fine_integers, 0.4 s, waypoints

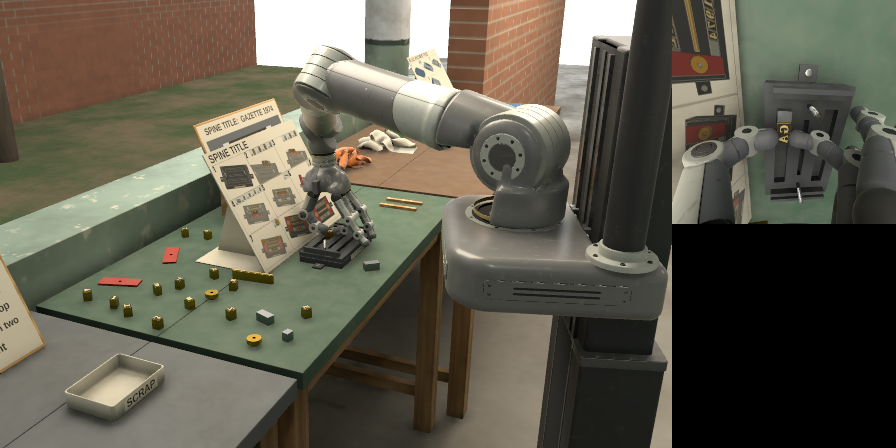R 415 -570 831, -9 3 -100, -95 29 9, 11, tips 0 -19 157, 30 95 176, 0 16 160, -30 103 174. Base. Camera 214 1041 1462, 11 -93 -35, -99 -12 0
41545,-57036,83099,18321,-24812,-1177,1139,0,-1903,15736,3034,9538,17556,0,1566,15974,-3034,10272,17355,0,0,0

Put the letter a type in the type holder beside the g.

41544,-57031,83093,18318,-24809,-1176,1654,0,-2241,15778,3034,9545,17549,0,1831,16019,-3034,10372,17355,-1,-1,-1
